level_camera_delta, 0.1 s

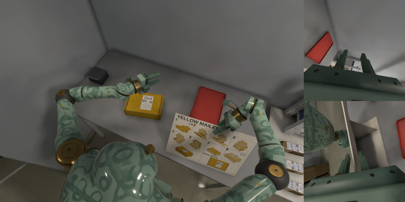R 303 788 286, -61 76 -24, 30 50 81, 26. L 4 673 547, 83 17 53, 14 -98 10, 40. Base. Camera 1029, -3 86 51, 100 4 0

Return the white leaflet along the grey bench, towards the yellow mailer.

R500500499499500501518 L500500500 B500500500
